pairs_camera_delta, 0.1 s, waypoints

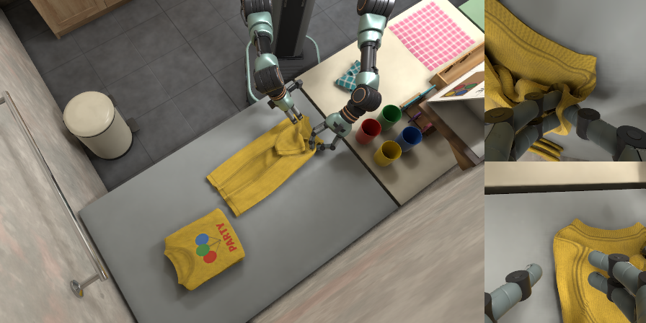R 171 -174 1267, 39 29 87, 49 74 -46, 45, tips 0 -32 146, 12 30 147, -12 30 147. L 257 -53 1255, -55 61 58, 79 61 10, 0, tips 0 7 142, 12 -10 146, -12 -10 146. Base. Camera 1197, 1 -33 -94

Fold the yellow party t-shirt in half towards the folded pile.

R: position x=+6 y=+8 z=+19 rotation rx=+0.2 ry=+1.4 rz=-1.1 grip=-1 thumb thumb_x=+0 thumb_y=+0 thumb_z=+0 index index_x=+0 index_y=+0 index_z=+0 middle middle_x=+0 middle_y=+0 middle_z=+0 | L: position x=+1 y=-1 z=+1 rotation rx=-0.1 ry=+0.1 rz=+0.5 thumb thumb_x=+0 thumb_y=-18 thumb_z=-10 index index_x=+0 index_y=+16 index_z=-7 middle middle_x=+0 middle_y=+17 middle_z=-8 | base forward=+0 left=-1 turn_left=+0.0
